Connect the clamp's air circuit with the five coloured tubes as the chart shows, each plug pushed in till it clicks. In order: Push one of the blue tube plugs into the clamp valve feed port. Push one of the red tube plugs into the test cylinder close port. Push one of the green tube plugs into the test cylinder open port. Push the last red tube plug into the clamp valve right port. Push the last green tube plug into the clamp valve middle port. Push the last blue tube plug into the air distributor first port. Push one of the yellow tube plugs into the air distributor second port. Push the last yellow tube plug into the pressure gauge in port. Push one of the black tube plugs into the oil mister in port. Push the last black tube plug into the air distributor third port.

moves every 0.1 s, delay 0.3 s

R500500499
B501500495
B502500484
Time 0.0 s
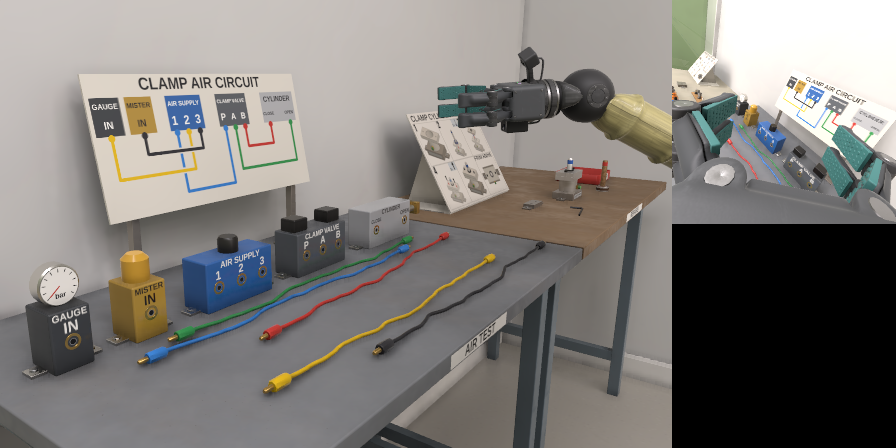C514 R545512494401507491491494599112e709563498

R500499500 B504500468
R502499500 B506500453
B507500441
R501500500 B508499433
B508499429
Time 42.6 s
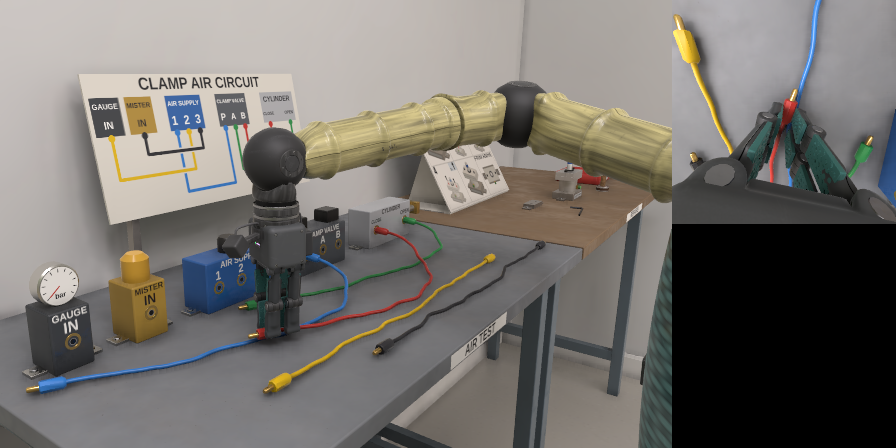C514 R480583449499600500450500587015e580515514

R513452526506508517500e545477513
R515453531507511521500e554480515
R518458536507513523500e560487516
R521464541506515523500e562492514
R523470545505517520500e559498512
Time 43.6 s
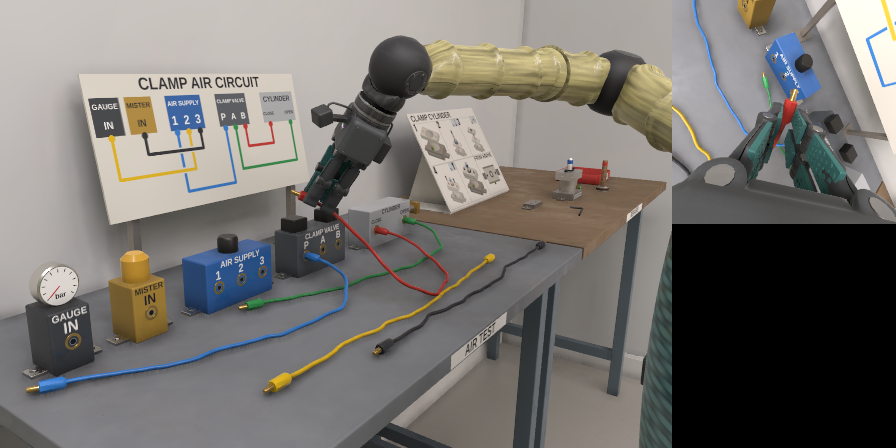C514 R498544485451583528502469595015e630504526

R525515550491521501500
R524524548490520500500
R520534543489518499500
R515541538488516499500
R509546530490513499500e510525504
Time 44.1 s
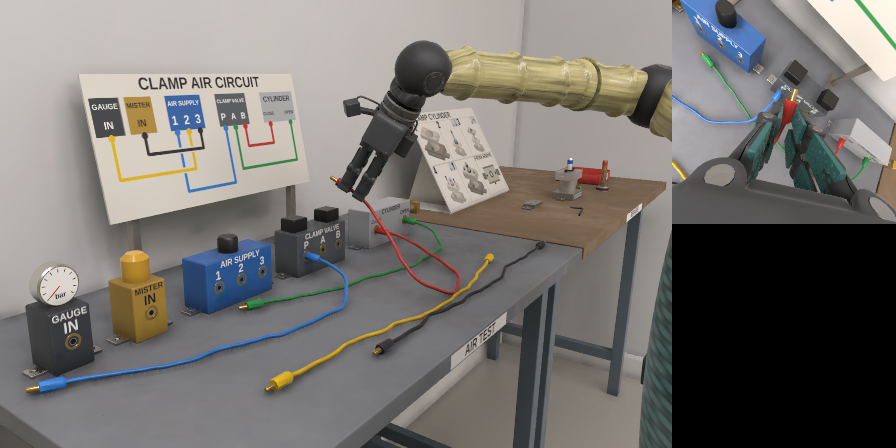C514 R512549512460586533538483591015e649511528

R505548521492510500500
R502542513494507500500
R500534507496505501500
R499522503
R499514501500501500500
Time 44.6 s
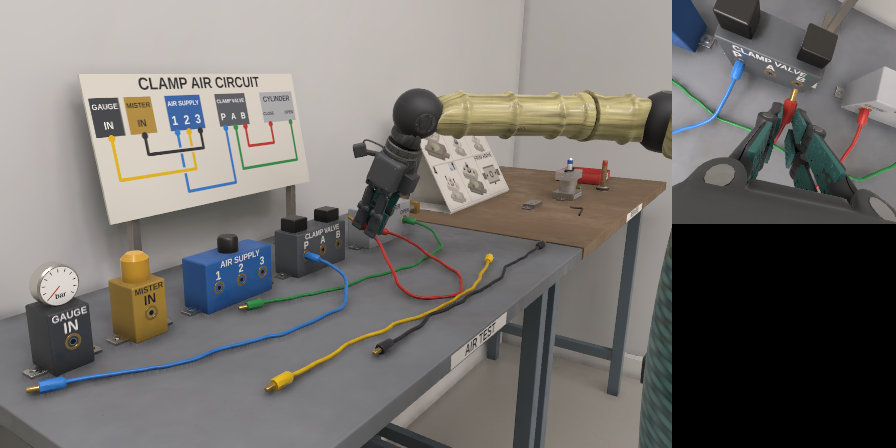C514 R517573527468591525558498582015e654522530

R499506500
hold
hold
hold
hold
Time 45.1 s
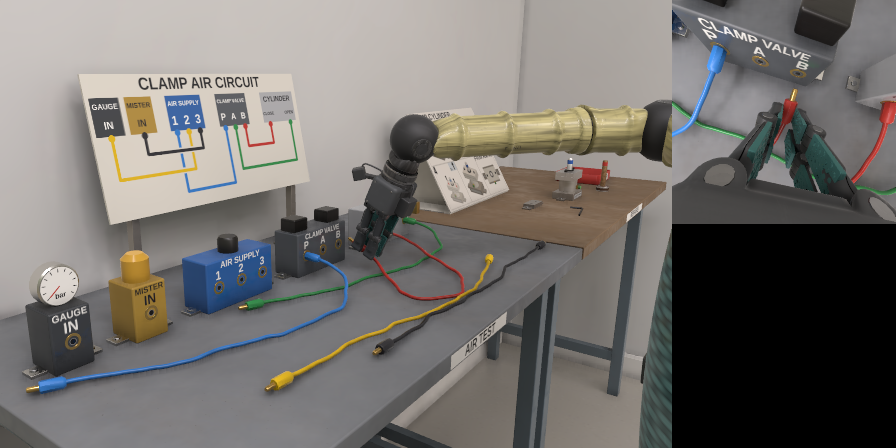C514 R517580528468591525560500580015e653525530

R499499500498500498500
R498499501496500495500
R496499503493500490500
R495499504490500486500
R494499504488500483500e465496501
R494499503488500483500
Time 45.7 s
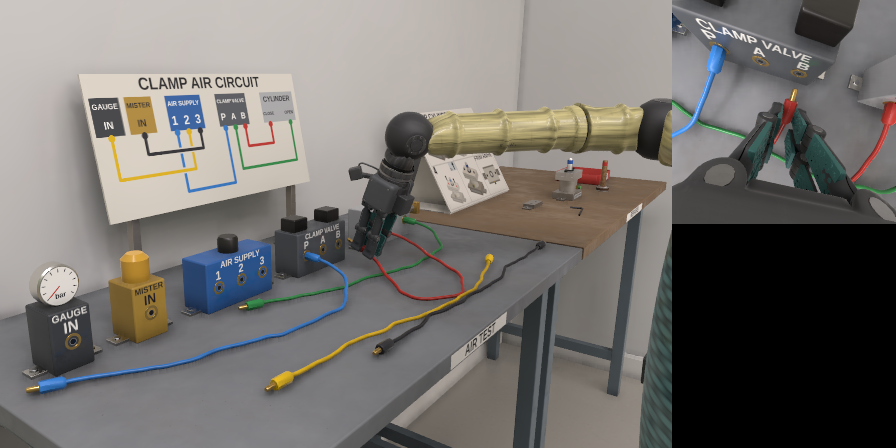C514 R516580529475595519560500580015e649523530

R494499504491500487500
R493499504494500492500
R493499504497500496500
R492499505
R493500505
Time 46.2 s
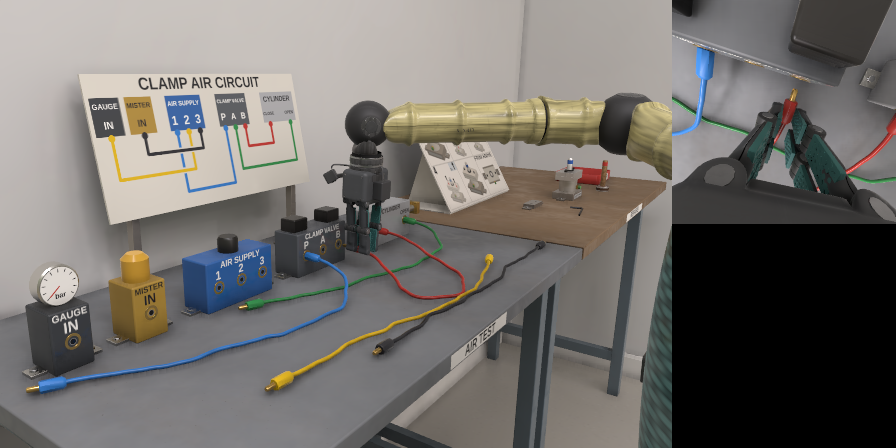C514 R513579532499600501560500580015e633521530

R494500504
R496500502
hold
hold
hold
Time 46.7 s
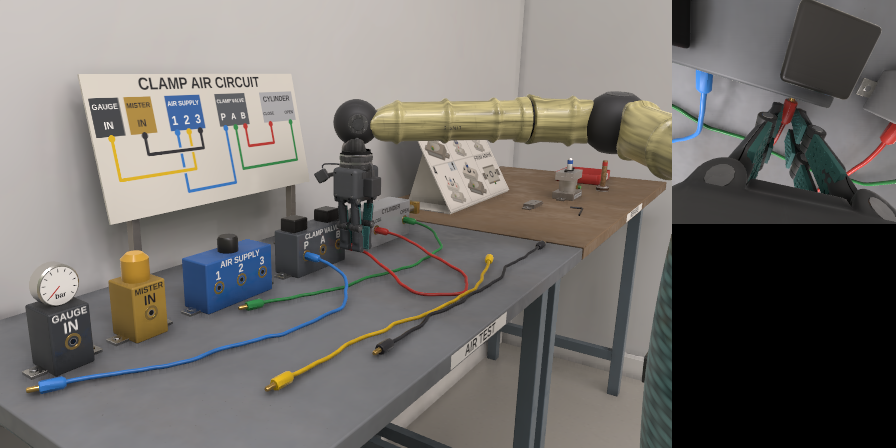C514 R510579534500600500560500580015e629521530

R496500502
R493500504
R492500505
R491500506
R493500505
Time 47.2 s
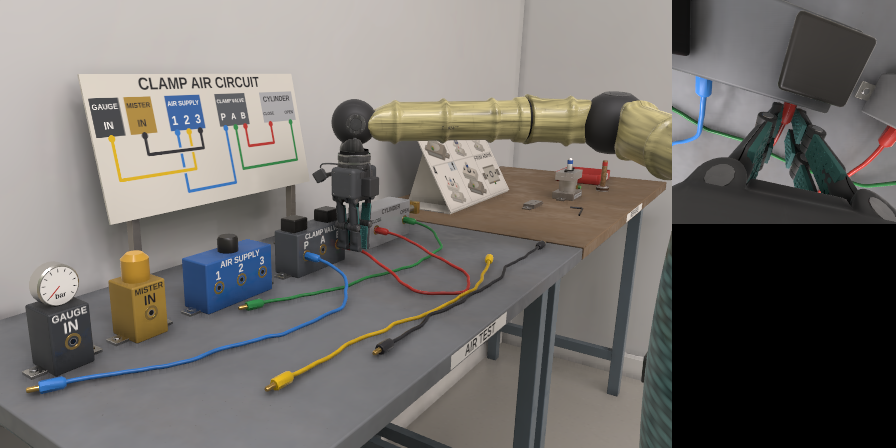C514 R509579534501600500560500580015e627521530

hold
R497501502
R498501501
R500500499
R501500498
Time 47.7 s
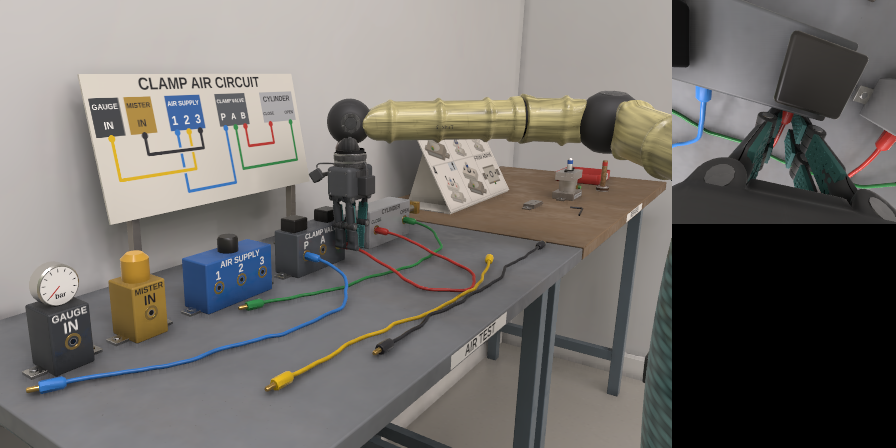C514 R508579535501600499560500580015e626521530

R502500498
R501500498
R502500498500500500500
hold
R502500499500500500517
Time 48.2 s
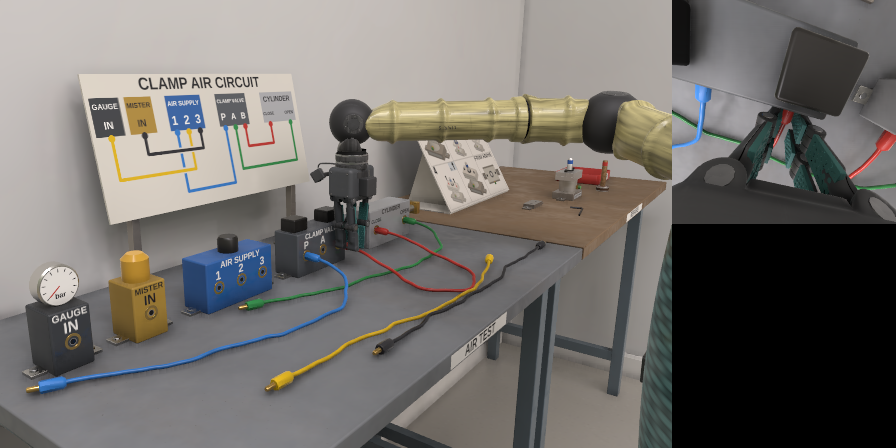C514 R508579535500600500560500580015e627521530

hold
hold
R500499499
R499499498
R501495497
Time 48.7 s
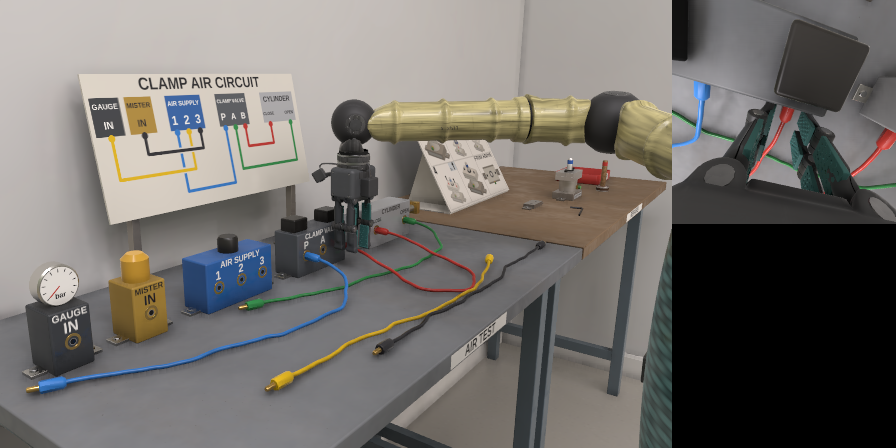C514 R509579535500600501560500580032e628521530

R503490495
R506481490503498503500
R507474483507496506500
R505471477512492511500e527493500
R501474473517488515497
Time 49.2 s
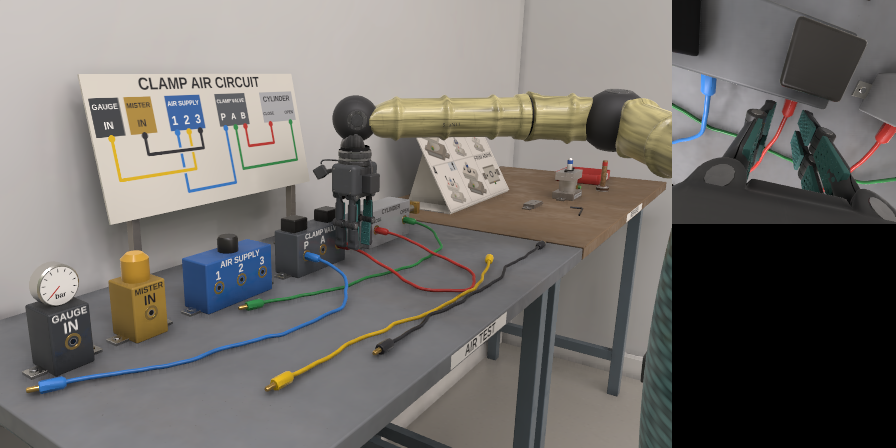C514 R510575533498600502559499581032e630519530

R496480471519486516500
R491483470519484515500
R486487467519482513500
R483491462517479509500
R478496457514476503500e484496499
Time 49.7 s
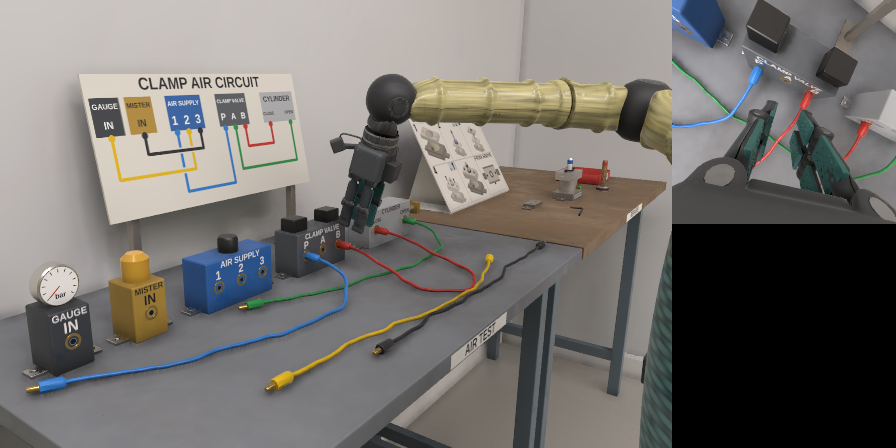C514 R510563519470591528542486590029e643515529

R475499454511474497500e474496499
R472503454509473493500
R472506455508473492500
R472509458508473491500
R474511462507474490500e461495494
